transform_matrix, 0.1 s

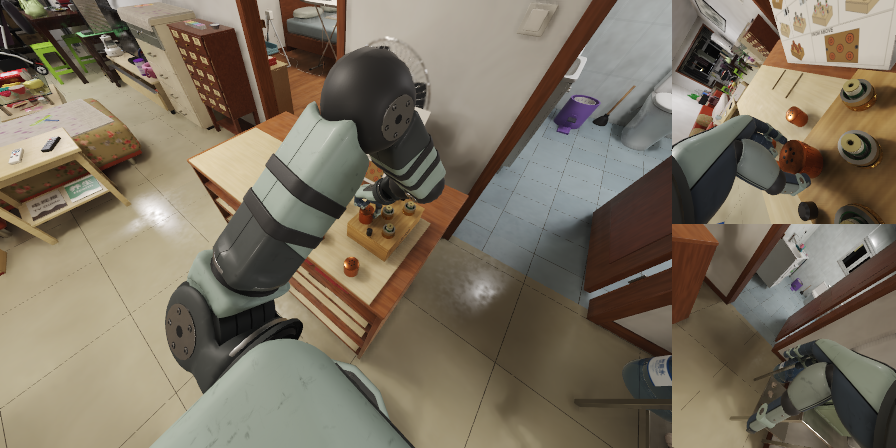R 345 -461 287, 1 0 -100, 100 -4 1, 81, tips 13 -10 103, 18 89 104, 3 90 105, -11 90 102. L 492 282 124, 0 1 -100, -8 -100 -1, 32, tips 12 -8 104, 12 -70 106, 5 -36 62, -8 -34 56. Base. Head 43 52. Camera 109 50 616, 45 42 -79, 68 -73 0
right matrix: 0.042 0.999 0.006 0.345 0.999 -0.042 -0.004 -0.461 -0.004 0.006 -1.000 0.287; gripper: 0.081; thumb: 0.013 -0.010 0.103; index: 0.018 0.089 0.104; middle: 0.003 0.090 0.105; ring: -0.011 0.090 0.102
left matrix: 0.997 -0.082 0.001 0.492 -0.082 -0.997 0.005 0.282 0.000 -0.005 -1.000 0.124; gripper: 0.032; thumb: 0.012 -0.008 0.104; index: 0.012 -0.070 0.106; middle: 0.005 -0.036 0.062; ring: -0.008 -0.034 0.056
base: 0.000 0.000 0.000
head: 0.747 0.906

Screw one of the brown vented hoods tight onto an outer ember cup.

right matrix: 0.042 0.999 0.006 0.345 0.999 -0.042 -0.004 -0.461 -0.003 0.006 -1.000 0.287
left matrix: 0.997 -0.081 0.007 0.492 -0.081 -0.997 0.000 0.283 0.007 0.000 -1.000 0.119; gripper: 0.026; thumb: 0.012 -0.013 0.104; index: 0.012 -0.066 0.106; ring: -0.008 -0.034 0.055
